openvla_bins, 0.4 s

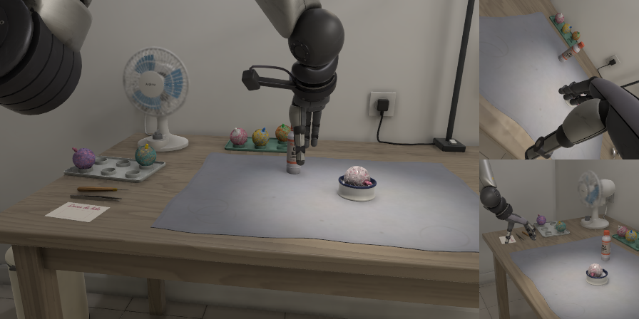R 99 -16 650, 1 95 30, 14 -30 94, 81, tips 13 -10 103, 18 89 104, 3 90 105, -11 90 102. Camera 355, 0 -95 -30

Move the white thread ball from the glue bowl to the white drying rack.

176 122 192 139 150 97 255 128 128 128 128 128 128 128 128 128 128 128 128
